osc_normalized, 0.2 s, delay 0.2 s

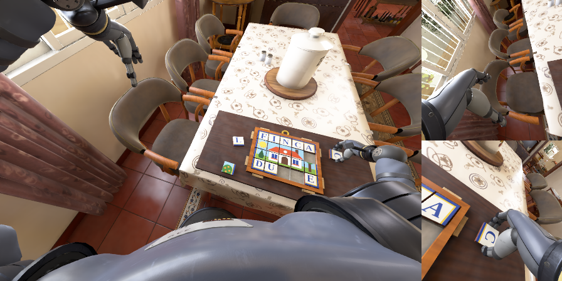R 314 -684 29, 0 0 -100, 84 -54 0, 51, tips 15 14 124, 24 79 126, 6 79 126, -10 40 62, -21 39 56. L 539 130 420, 0 0 -100, -100 0 0, 96, tips 15 12 123, 21 -106 124, 4 -106 125, -13 -107 122, -28 -104 102. Base. Camera 118 -13 653, 53 -10 -84, -18 -98 0

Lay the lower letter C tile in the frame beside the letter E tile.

[-0.006, 0.007, 0.063, 0.000, 0.000, 0.000, 0.24, 0.000, 0.000, 0.000, 0.000, 0.000, 0.000, 0.000, 0.000, 0.000, 0.000, 0.006, -0.010, -0.002, 0.006, -0.007, 0.000, 0.000, 0.000, 0.000, 0.000, 0.000, -1.00, 0.000, 0.000, 0.000, 0.000, 0.000, 0.000, 0.000, 0.000, 0.000, 0.000, 0.000, 0.000, 0.000, 0.000, 0.000, 0.000, 0.000, 0.000]
